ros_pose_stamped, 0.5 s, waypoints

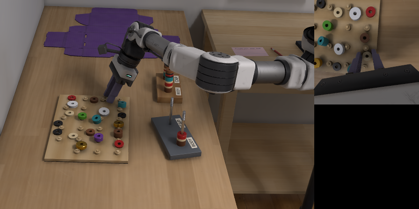R 840 -34 26, 38 18 -91, 42 -91 0, 29. Base. Camera 570 1344 866, 7 -85 -52, -99 -12 6
pose: {position: {x: 0.8401, y: -0.0343, z: 0.0255}, orientation: {x: -0.954, y: -0.209, z: -0.210, w: 0.047}}
gripper: {position: 0.0285}
base: {forward: 0.0000, left: 0.0000, turn_left: 0.000}

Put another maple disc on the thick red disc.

pose: {position: {x: 0.8401, y: -0.0343, z: 0.0438}, orientation: {x: -0.955, y: -0.206, z: -0.210, w: 0.044}}
gripper: {position: 0.0189}
base: {forward: -0.0006, left: -0.0002, turn_left: 0.000}
